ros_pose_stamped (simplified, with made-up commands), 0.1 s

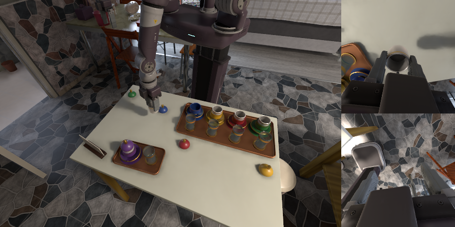R 277 -474 1098, 0 0 -100, 0 -100 0, 94. L 439 96 905, 0 0 -100, -3 -100 0, 46. Base. Camera 732 551 1433, -44 -50 -74, -72 69 -4
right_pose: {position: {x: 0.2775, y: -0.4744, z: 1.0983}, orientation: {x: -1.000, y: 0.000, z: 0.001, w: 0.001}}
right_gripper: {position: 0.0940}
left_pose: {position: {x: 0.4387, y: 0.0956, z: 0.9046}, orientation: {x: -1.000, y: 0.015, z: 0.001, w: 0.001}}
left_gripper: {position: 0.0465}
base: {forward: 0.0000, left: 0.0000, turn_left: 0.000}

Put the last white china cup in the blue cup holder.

right_pose: {position: {x: 0.2777, y: -0.4742, z: 1.0984}, orientation: {x: -1.000, y: 0.000, z: 0.001, w: 0.001}}
left_pose: {position: {x: 0.4031, y: 0.1220, z: 0.9249}, orientation: {x: -1.000, y: -0.020, z: 0.007, w: -0.002}}
left_gripper: {position: 0.0382}
base: {forward: 0.0001, left: -0.0001, turn_left: 0.000}
